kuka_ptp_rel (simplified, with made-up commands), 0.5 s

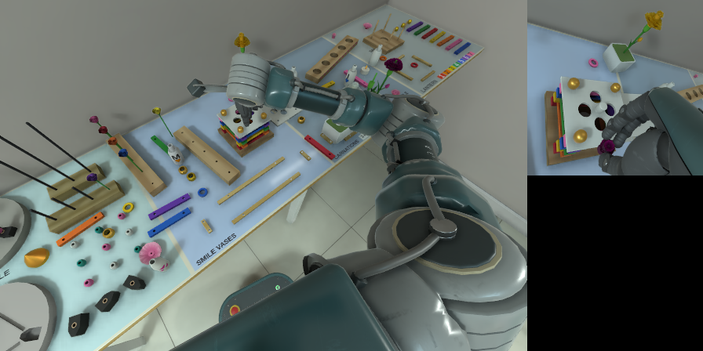R joints 55 50 -57 119 36 -98 76, 530 -180 170, 0 0 -100, 92 -39 0, 13, tips 15 32 125, 24 60 127, 7 58 125, -10 41 62, -21 40 56. Torso joints 713. Base. Head -26 60. Camera 113 -33 617, 45 -21 -87, -43 -90 0

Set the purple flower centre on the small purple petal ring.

PTP_REL {A1 1.19, A2 10.02, A3 5.67, A4 -6.89, A5 5.01, A6 1.22, A7 -1.31}
GRIP(0.0)
